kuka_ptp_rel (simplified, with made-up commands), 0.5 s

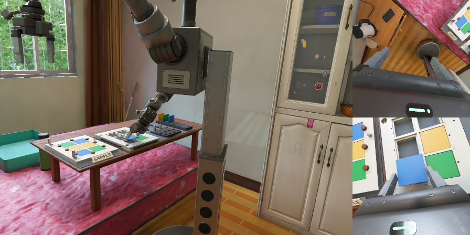R joints 39 29 -97 111 -15 -95 -51, 414 -174 850, 61 -24 -76, -38 -93 -1, 77. L joints -16 133 16 105 -72 38 123, 420 508 1311, 0 0 -100, 0 -100 0, 110. Torso joints 887. Base. Camera -243 1154 1337, 27 -93 -24, -96 -29 5

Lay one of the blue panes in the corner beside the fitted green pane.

R: PTP_REL {A1 -0.02, A2 -0.30, A3 -0.08, A4 -0.45, A5 -0.47, A6 0.13, A7 0.54}
R: GRIP(72.8)
L: PTP_REL {A1 -0.02, A2 -0.04, A3 -0.08, A4 -0.12, A5 0.00, A6 0.00, A7 -0.15}
